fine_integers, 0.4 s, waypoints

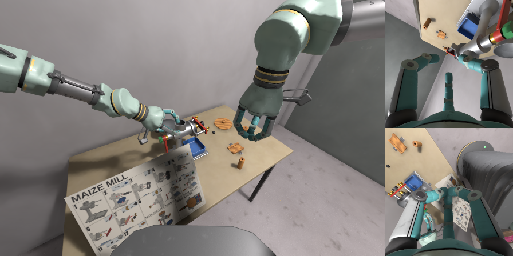R 397 -143 1202, 1 0 -100, -83 56 -1, 0, tips 0 -10 145, 7 2 144, -6 2 144. L 563 90 1083, 35 -62 -70, 12 77 -62, 44, tips 0 30 147, 26 -15 147, -26 -15 146. Base. Camera 104 12 1470, 77 0 -64, 1 -100 1
39703,-14343,120153,-14745,27698,-99,0,0,-963,14453,670,164,14373,-609,191,14402,56330,9041,108339,-75,25896,-9452,4395,0,3007,14685,2598,-1492,14651,-2582,-1509,14638,0,0,0

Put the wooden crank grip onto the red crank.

40507,-15506,119711,-14740,27718,104,0,0,185,13889,-702,-567,13424,768,-637,13432,57061,7963,108030,-69,25986,-9357,4368,0,2952,14681,2529,-1434,14656,-2511,-1444,14621,4775,-7493,-1452
